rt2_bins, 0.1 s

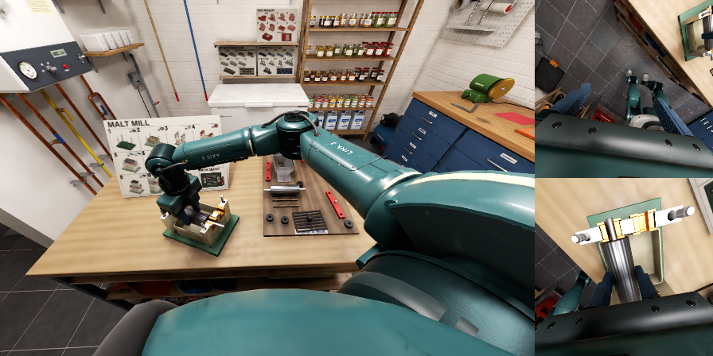R 494 -17 103, 1 0 -100, 63 -78 1, 40. L 298 271 368, 0 0 -100, 0 -100 0, 110. Base. Head -32 43. Camera 100 -44 555, 62 -39 -68, -53 -85 0

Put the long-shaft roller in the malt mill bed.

0 128 128 128 128 128 128 138 128 128 128 128 128 128 0 128 128 128 128 128
